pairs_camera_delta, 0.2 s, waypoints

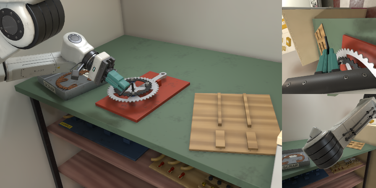R -55 -24 1019, 77 61 -21, -38 69 61, 5. Base. Camera 575, -9 -87 -48

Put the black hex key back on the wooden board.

position x=+8 y=-13 z=-19 rotation rx=+4.1 ry=+2.2 rz=+6.3 grip=-5 | base forward=+0 left=+0 turn_left=+0.0
